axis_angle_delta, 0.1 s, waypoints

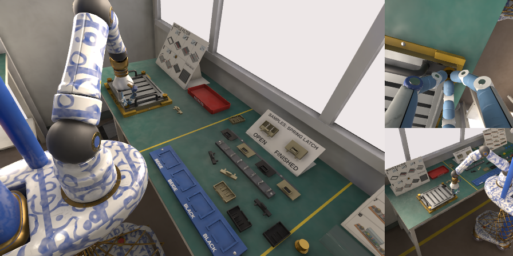R 310 449 65, 0 1 -100, -97 25 0, 7, tips 0 -12 147, 10 6 146, -10 6 147. Base. Camera 80 -443 677, 44 61 -66, 84 -54 6

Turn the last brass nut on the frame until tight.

position: -0.1 0.0 -0.5; rotation: 0.00 0.00 -1.00 18.0; gripper: 0.7; thumb: 0.0 0.0 -0.1; index: 0.0 0.0 0.0; middle: 0.0 0.0 0.0
base: 0.0 0.0 0.0
